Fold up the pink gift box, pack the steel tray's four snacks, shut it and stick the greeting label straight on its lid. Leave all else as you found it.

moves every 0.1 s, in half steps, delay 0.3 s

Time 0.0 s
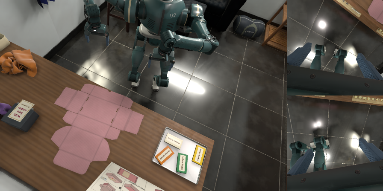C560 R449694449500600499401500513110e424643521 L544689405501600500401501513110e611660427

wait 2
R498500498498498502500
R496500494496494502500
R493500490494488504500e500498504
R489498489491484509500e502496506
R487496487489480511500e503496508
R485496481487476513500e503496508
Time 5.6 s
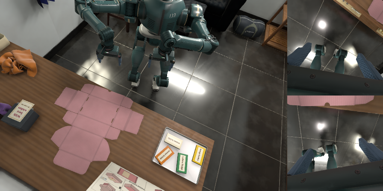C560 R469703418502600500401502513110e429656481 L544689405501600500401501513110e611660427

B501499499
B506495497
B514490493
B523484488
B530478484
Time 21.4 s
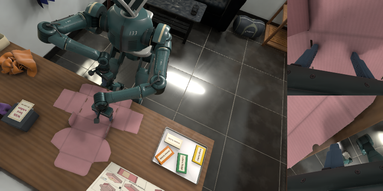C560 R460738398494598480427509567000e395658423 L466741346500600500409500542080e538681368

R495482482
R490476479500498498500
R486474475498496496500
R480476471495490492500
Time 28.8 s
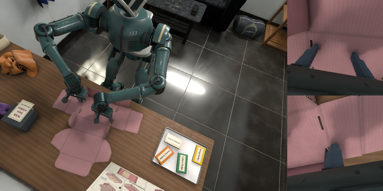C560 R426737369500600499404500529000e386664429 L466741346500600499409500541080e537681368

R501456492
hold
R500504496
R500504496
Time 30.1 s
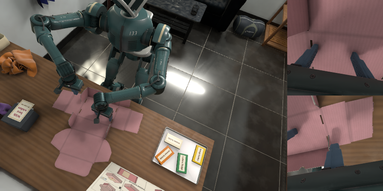C560 R425717370500600499404500529000e385656433 L466741346500600499409500541080e537681368

R520500472e526494476 L519420513500488500500
R526504470500500500530 L528430520500488500476
R534502469 L543448541500492500500
R540502469500500500527 L559466562502496500479
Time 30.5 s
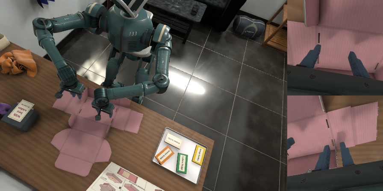C560 R428717364500600500404500529029e389656428 L468729347500600500407500536063e541675367

R546506466 L572484581502498500500
R548514466500500500513 L581496594502500500480
R538536475 L583506596
R525560484 L579518588502500500491
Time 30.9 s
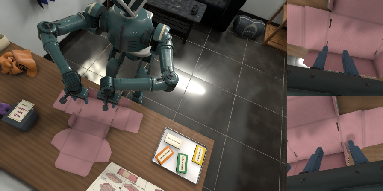C560 R435718357500600500404500529065e397656421 L478717356500600500405500530030e552669367

R511574491498500500500 L557546564
R504578498 L535578534502500498495e533534508
R500576500 L519604513
R500566500 L510606503
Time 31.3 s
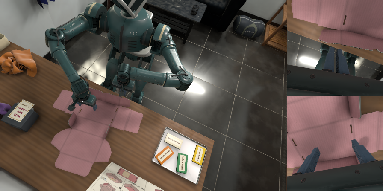C560 R443725352500600501404500529078e406661415 L496717376499600499405500530004e571670370

R500554500 L504568500
R500542500 L502522500
R498544500
hold
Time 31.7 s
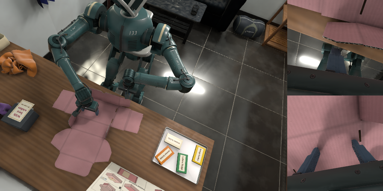C560 R444741351500600500404500529078e406669413 L501737380500600500405500530000e575679372

R498544502
hold
hold
hold
L498502494
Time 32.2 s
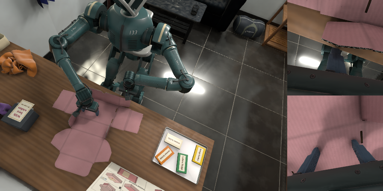C560 R444742351500600499404500529077e406670413 L501740381500600500405500530000e575681372

L497502492
hold
hold
L488502473
L480504451
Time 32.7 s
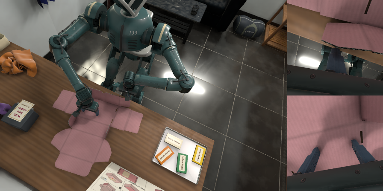C560 R444742351500600499404500529077e406670413 L501740380500600500405500530000e575681372

L494504446
L512502449
L514502447
L504504444
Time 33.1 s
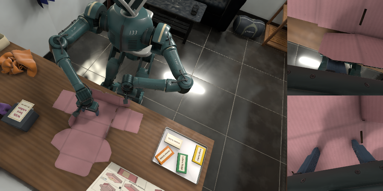C560 R444742351500600499404500529077e406670413 L499740374500600500405500530000e574681371

L492504444
L482504447
L472504454e467490488
Re504518498 L463502459e463492489
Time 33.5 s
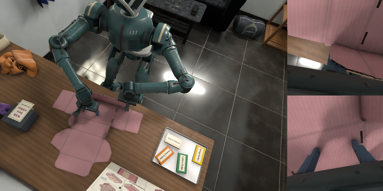C560 R444742351500600499404500529077e406670413 L501740363500600500405500530000e575680372

L455502467
L452504478
L449504488
L448504498
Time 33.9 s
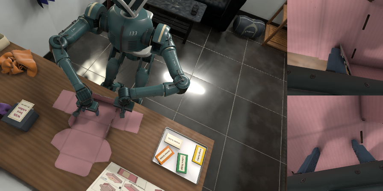C560 R444742351500600499404500529077e407670413 L494740354500600500405500530000e568679370

L450504508
L455504515
L461504521
L468504526
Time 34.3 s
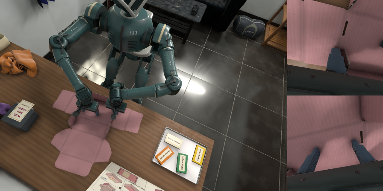C560 R444742351500600499404500529077e407670413 L483740353500600500405500530000e558680368

L476504528500500500500
L482504525
L488504523
L494504521
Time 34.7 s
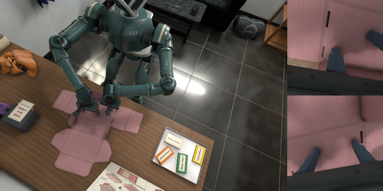C560 R444742351500600499404500529077e407670413 L476740359500600500405500530000e550680367

L497504510
L500502496
L508502473
L520504450
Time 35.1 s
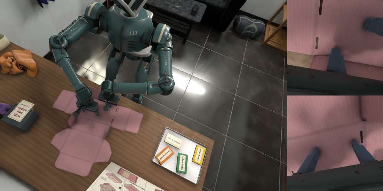C560 R444742351500600499404500529077e407670413 L474740364500600500405500530000e548681367

L538504443
L554502450
L564492469
L563478487
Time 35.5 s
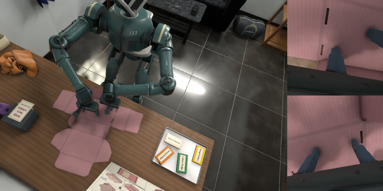C560 R444742351500600499404500529077e407670413 L477740358500600500405500530000e550680367

L542450495
L518426497
L500416496
L489424489500500500514
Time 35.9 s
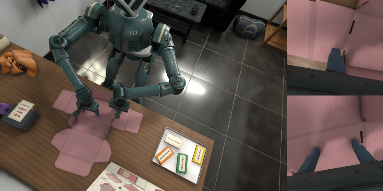C560 R444742351500600499404500529077e407670413 L490735353500600500405500530000e562679368

L473460456494500500510
L460496419486500503520
L453514403484500505500
L452516401482500505517
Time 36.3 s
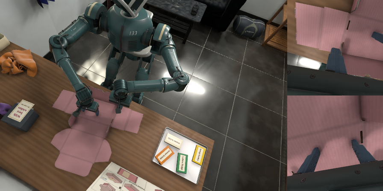C560 R444742351500600499404500529077e407670413 L490718351499600498405499530003e564671368

L452514401482500505500
L455514409482500505500
L474512442
L490508477
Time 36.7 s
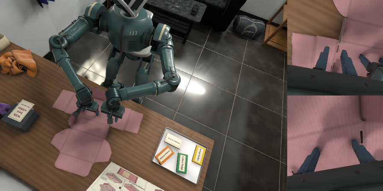C560 R444742351500600499404500529077e407670413 L480719331496599487405500530031e553671367

L497506492498500500500
hold
L498508494500500500503
L493520488500498500500
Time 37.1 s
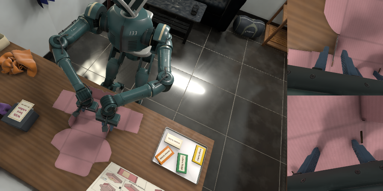C560 R444742351500600499404500529077e407670413 L475720322494598481405500530031e545672367

L489532485500498500488
L489540485
L491544487502500500484
L493546492
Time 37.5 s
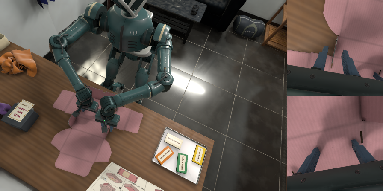C560 R444742351500600499404500529077e407670413 L474722321494598480404500529033e544672367

L496544496500500500500
L498528496
hold
hold
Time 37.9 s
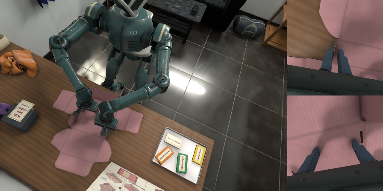C560 R444742351500600499404500529077e407670413 L473731319494598480404500529013e541676367

L500504496502500500487
hold
hold
hold
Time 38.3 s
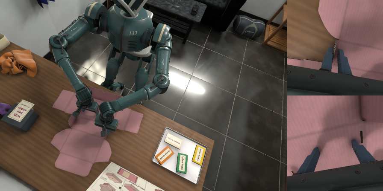C560 R444742351500600499404500529077e407670413 L473733319494598480404500529013e541678367

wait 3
L498506496
L498508496
hold
L498510496500500500500
hold
hold
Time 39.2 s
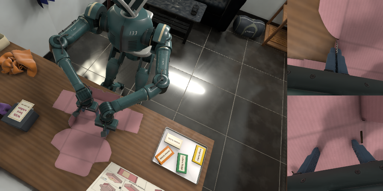C560 R444742351500600499404500529077e407670413 L473733319494598480404500529002e541678367

L500504502500500500506
L503498508
L505492518
L506490524
L508490529506502498506
L509490533
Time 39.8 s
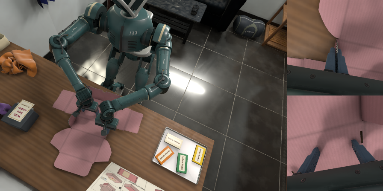C560 R444742351500600499404500529077e407670413 L473732320493597478404500528003e542677367

Re502520498 L509494537e522486500
L509498539
L509502539
L509506541
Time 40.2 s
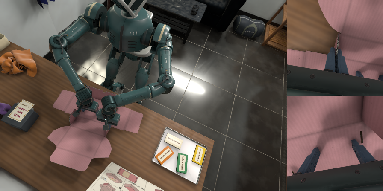C560 R444742351500600499404500529077e407670413 L475729326493597478404500528003e547676367

L511512541
L509518539506500500500
L509522535
L507524534
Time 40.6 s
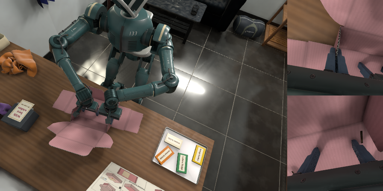C560 R444742351500600499404500529077e407670413 L477728333494597478404500528003e552674367

L506526530
L506528526506502500500
L503528520
L503528518
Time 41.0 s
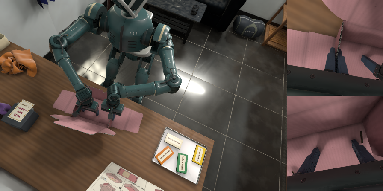C560 R444742351500600499404500529077e407670413 L479730340494597478404500528003e555675367

L501528512
L500528506
L498526502
L498524498
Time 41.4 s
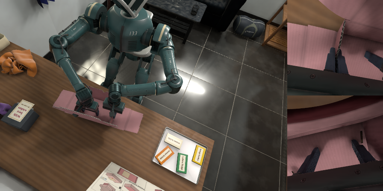C560 R444742351500600499404500529077e407670413 L480733344494597478404500528003e557676367

L498522496
hold
hold
R498498502502502500491
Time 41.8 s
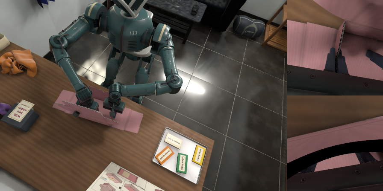C560 R444742351500600499404500529077e407670413 L480734345494597478404500528003e558677367

R498450500502502500483
R498406498500500500500 L500516498
R498392502500500500491
R485412515
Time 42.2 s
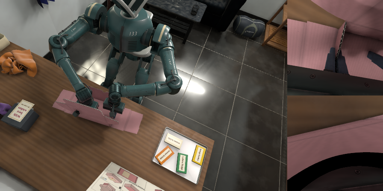C560 R444740351500600500405500530069e406669414 L480735344494598479404500529003e557677367

R468436532
R452466556500498500500e439470547
R441496569498498502500e428480558
R450530554486500505500e432494559 L502512504500500500500
